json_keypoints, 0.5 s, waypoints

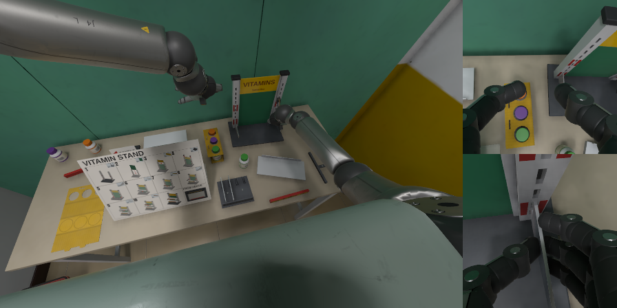R 716 -406 77, 55 -24 -80, -17 -97 17, 0, tips 0 -7 143, 23 8 146, 0 7 147, -23 7 146. L 664 -52 372, 68 -19 -70, -15 -98 12, 25, tips 0 22 145, 23 -102 129, 0 -20 147, -23 -102 129. Base. Camera 124 -18 786, 52 -12 -84, -23 -97 0
{"right": {"points": [651.0, -377.9, 173.4, 718.1, -396.6, 75.2, 714.7, -416.0, 78.6], "thumb": [0.0, -6.7, 143.2], "index": [23.0, 8.0, 146.2], "middle": [0.0, 7.4, 146.7], "ring": [-23.0, 7.2, 146.1]}, "left": {"points": [582.1, -29.3, 456.1, 660.7, -74.5, 374.3, 667.5, -30.2, 368.9], "thumb": [0.0, 22.4, 145.0], "index": [23.0, -102.4, 129.4], "middle": [0.0, -20.4, 146.6], "ring": [-23.0, -102.2, 129.2]}, "base": [0.0, 0.0, 0.000]}

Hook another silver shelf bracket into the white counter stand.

{"right": {"points": [656.0, -378.0, 172.2, 722.8, -397.2, 73.9, 719.3, -416.6, 77.3], "thumb": [0.0, 14.3, 131.2], "index": [23.0, -6.2, 139.1], "middle": [0.0, -8.7, 138.7], "ring": [-23.0, -6.9, 139.1]}, "left": {"points": [582.1, -29.5, 456.3, 660.5, -74.6, 374.3, 667.4, -30.3, 368.9], "thumb": [0.0, 22.5, 145.3], "index": [23.0, -102.7, 129.5], "middle": [0.0, -20.2, 146.7], "ring": [-23.0, -102.3, 129.1]}, "base": [0.1, -0.1, 0.000]}
